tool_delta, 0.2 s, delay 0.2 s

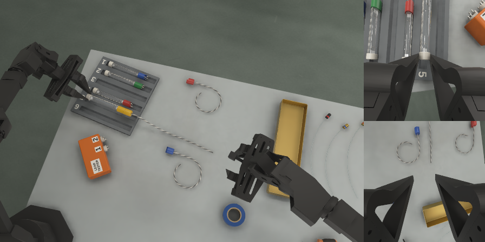R 127 799 197, -30 91 30, 41 -16 90, 36. L -300 914 444, 48 85 -20, -40 1 -92, 17. Camera 1785, 0 93 36, 100 0 0

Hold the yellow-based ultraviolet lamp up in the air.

R500500500500500500499 L497499503500500500490
